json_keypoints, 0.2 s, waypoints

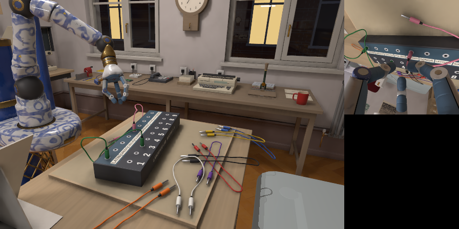R 473 121 194, 49 -28 -83, 42 91 -7, 25, tips 0 -21 146, 18 10 146, -18 10 147. Base. Camera 1095 -556 478, -45 82 -36, 87 49 1
{"arm": {"points": [414.9, 155.0, 293.6, 463.9, 100.5, 196.0, 482.5, 141.2, 193.0], "thumb": [0.0, -20.6, 146.4], "index": [17.8, 9.9, 146.3], "middle": [-17.6, 10.3, 146.7]}, "base": [0.0, 0.0, 0.000]}

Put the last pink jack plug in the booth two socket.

{"arm": {"points": [417.3, 178.3, 283.3, 459.1, 106.6, 193.8, 469.5, 147.1, 177.5], "thumb": [0.0, -20.7, 146.4], "index": [18.0, 10.0, 146.4], "middle": [-18.0, 10.7, 146.6]}}
